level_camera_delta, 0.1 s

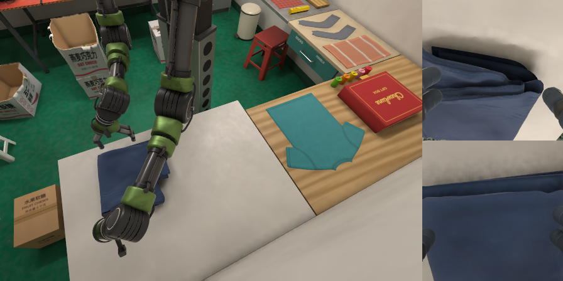R -352 728 402, 0 100 0, 92 0 40, 108, tips 0 -63 145, 12 62 147, -12 61 147. L -263 728 98, -12 95 28, -92 0 -40, 94, tips 0 56 146, 12 -55 147, -12 -55 147. Base. Camera 865, 4 87 50, 100 -5 0

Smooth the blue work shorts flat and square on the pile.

R515533492500500500491t500505500i500496500m500495500 L500500500500500500501t500500500i500500500m500500500 B500500500
